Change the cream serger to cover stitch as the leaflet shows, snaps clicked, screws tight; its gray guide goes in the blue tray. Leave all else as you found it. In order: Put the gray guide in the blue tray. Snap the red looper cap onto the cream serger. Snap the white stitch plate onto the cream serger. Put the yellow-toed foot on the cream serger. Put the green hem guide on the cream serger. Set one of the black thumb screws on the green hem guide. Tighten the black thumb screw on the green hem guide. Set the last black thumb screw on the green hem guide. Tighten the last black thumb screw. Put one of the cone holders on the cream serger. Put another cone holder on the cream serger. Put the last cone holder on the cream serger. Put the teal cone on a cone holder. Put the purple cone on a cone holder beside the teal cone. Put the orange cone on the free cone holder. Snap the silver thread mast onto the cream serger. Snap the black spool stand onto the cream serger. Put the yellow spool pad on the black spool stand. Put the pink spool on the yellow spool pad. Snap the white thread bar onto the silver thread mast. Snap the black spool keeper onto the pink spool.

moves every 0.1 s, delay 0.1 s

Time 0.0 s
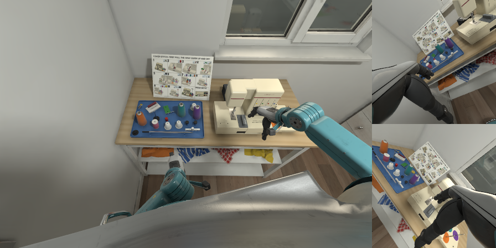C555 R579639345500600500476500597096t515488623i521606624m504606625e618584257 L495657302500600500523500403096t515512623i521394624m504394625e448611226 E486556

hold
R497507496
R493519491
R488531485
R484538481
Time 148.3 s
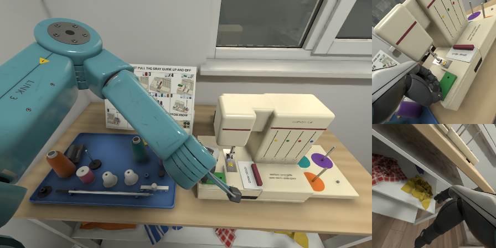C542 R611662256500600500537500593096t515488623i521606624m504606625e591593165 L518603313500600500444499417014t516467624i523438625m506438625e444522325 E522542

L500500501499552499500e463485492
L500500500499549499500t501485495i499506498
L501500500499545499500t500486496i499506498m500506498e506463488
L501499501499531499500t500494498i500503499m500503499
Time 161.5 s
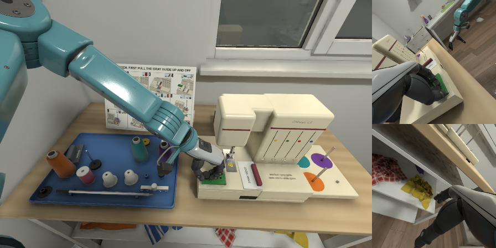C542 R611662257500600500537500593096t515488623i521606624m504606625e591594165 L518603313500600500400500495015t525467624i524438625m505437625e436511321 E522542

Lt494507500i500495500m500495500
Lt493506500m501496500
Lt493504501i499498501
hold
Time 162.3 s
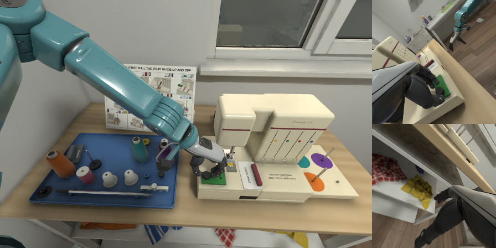C542 R611662257500600500537500593096t515488623i521606624m504606625e591594165 L518598313500600500400500496028t516475624i524432625m506432625e436507320 E522542

L478490509m500499500e463509495
L465502517501499499500e451526495
L458510522499497501500e444535492
L456513523e449541488
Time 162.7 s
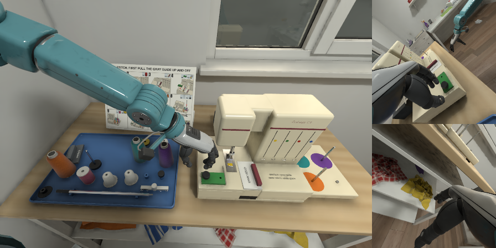C542 R611662257500600500537500593096t515488623i521606624m504606625e591594165 L509594317503600503400503498031t515476624i524430625m506430625e421512317 E522542

L458516521499502502500e455543486
L459521517500506502500e462541483
L465525511500511502500e475533487
L474525505499516501500e489520494
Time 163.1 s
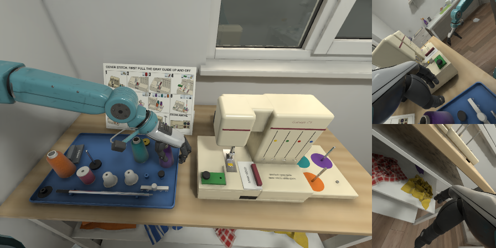C542 R611662257500600500537500593096t515488623i521606624m504606625e591594165 L489602326501600501400501502031t515476625i524430625m506430625e399532310 E522542

L483523501499517501500e499514500
L489521498500517501500e503511503
L493516497500514500500e504506504
L496512497500510500500e503505503
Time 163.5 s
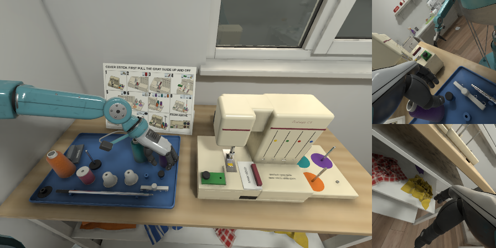C542 R611662257500600500537500593096t515488623i521606624m504606625e591594165 L482611326500600499403500523031t515476625i524430625m506430625e398537310 E522542

L498507498500506500500e502502502
Le502502501
hold
hold
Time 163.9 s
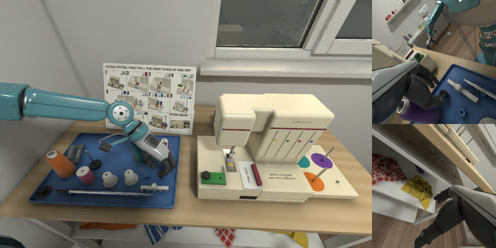C542 R611662257500600500537500593096t515488623i521606624m504606625e591594165 L481614326501600499406501533031t515476625i524430625m506430625e399538311 E522542

hold
hold
L500508500501500501500
L499516501501501501500
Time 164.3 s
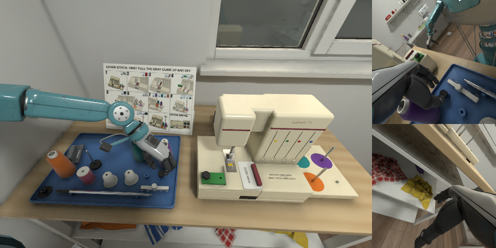C542 R611663257500600500537500593096t515488623i521606624m504606625e591594165 L481616326500600500406500533031t515476625i524430625m506430625e400539311 E522542

L499519501
L500516500
L500509500
hold
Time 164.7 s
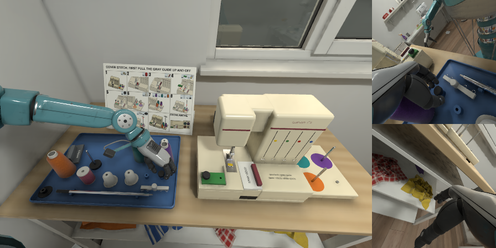C542 R611663257500600500537500593096t515488623i521606624m504606625e591594165 L481622326500600500406500534031t515476625i524430625m506430625e401541312 E522542

hold
Lt500496500i500503500m500502500
Lt500494500i500505500m500505500
Li500505500
Lt500495500i500505500m500505500
Lt500496500i500505500m500505500
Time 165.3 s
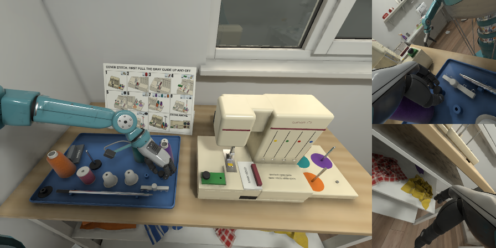C542 R611663257500600500537500593096t515488623i521606624m504606625e591594165 L481622326500600500406500534022t515471625i524435626m506434625e401541312 E522542

Lt500496500i500505500m500505500
Lt499500500i500506500m501500500
Lt500493498i500503499m500502499
Lt501485495i499506497m500505497
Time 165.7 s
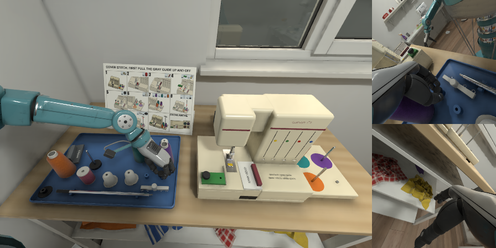C542 R611663257500600500537500593096t515488623i521606624m504606625e591594165 L481622326500600500406500534018t515470625i524439626m507437626e401541312 E522542

Lt502482494i498507497m499508497
Lt502487496i499506498m499506498
Lt502487496i499508498m499507498
Lt502487496m500507497
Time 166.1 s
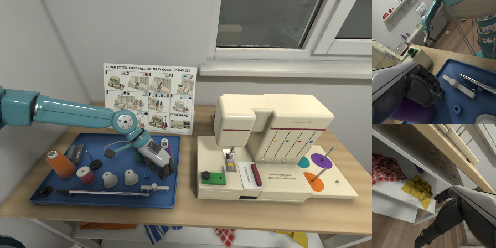C542 R611663257500600500537500593096t515488623i521606624m504606625e591594165 L481622326500600500406500534015t515467624i524438625m506437625e401541312 E522542

Lt502486496
Li498508497m500507497
L500498500t502485495
L500487500t502484495m500507497
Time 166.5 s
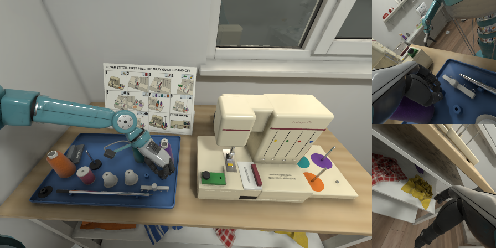C542 R611663257500600500537500593096t515488623i521606624m504606625e591594165 L481622326500600500406500534015t515468624i524439625m506438625e401541312 E522542

L499474499501499500500i498509497m500508497
L495464495502495500500e484483487
L491460490502490501500t502483494e478485480
L495461488501485501500t502482494e478489479
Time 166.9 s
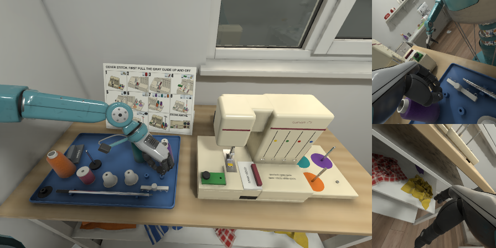C542 R611662256500600500537500593096t515488623i521606624m504606625e591593165 L479610324499600502404499529015t516468624i524439625m507438625e395535307 E522542

L502464487501483501500t502481494i498510497m499509497
L513469488500482502500
L522474490499481502500m499509496
L527478491498481501500
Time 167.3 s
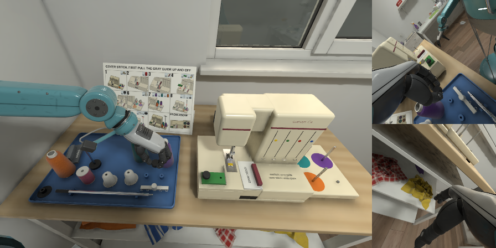C542 R611662256500600500537500593096t515488623i521606624m504606625e591593165 L481596320497600503400497507014t516467624i523438625m506438625e391532303 E522542

L530479492497481500500
L532480492497481500500
L534482492497481500500
L535483493497481500500
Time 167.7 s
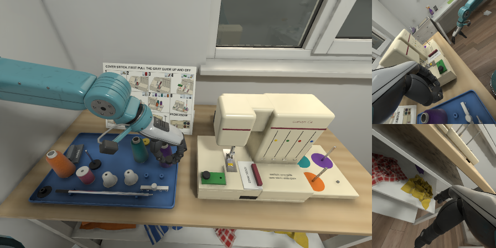C542 R611662256500600500537500593096t515488623i521606624m504606625e591593165 L495586316495600499403495477014t516468624i523438626m506438625e404522312 E522542

L535483493497481500500e540476517
L536483494497481499500e543474513
L538484494498481498500
L541489496500481499500
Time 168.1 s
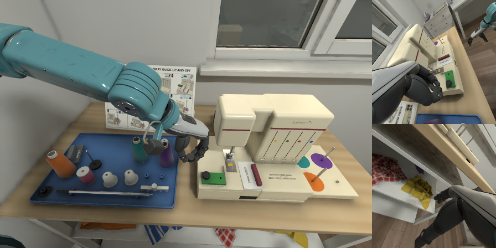C542 R611662257500600500537500593096t515488623i521606624m504606625e591594165 L508581313496600494411493454014t516468624i523438626m506438625e418515317 E522542

L543494498502482499500
L537508501505488498500
L528523503506494499500
L515534503505497499500e530515507
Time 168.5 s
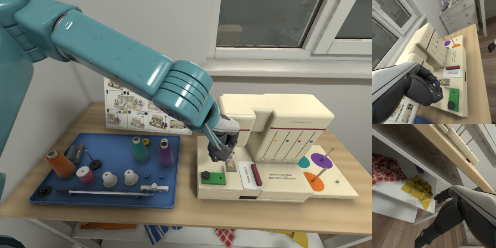C542 R611662257500600500537500593096t515488623i521606624m504606625e591594165 L527580313499600497425497434014t516468624i523438626m506438625e444511322 E522542

L505538501e518519507
L500534500
L499527500
L499516500
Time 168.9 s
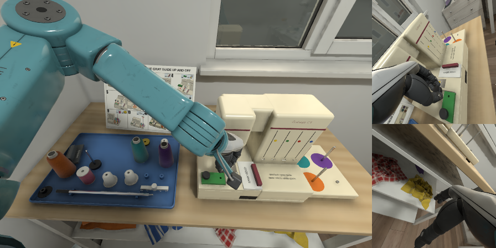C542 R611662257500600500537500593096t515488623i521606624m504606625e591594165 L529595313499600500426500432014t516468624i523438626m506438625e450519325 E522542

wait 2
L500500500
hold
Lt501481493
hold
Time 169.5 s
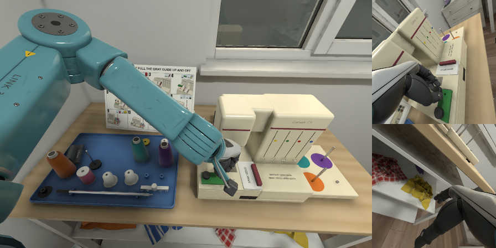C542 R611662257500600500537500593096t515488623i521606624m504606625e591594165 L529597313500600500426500432014t516468624i523438626m506438625e450520325 E522542

L500501501
hold
hold
hold
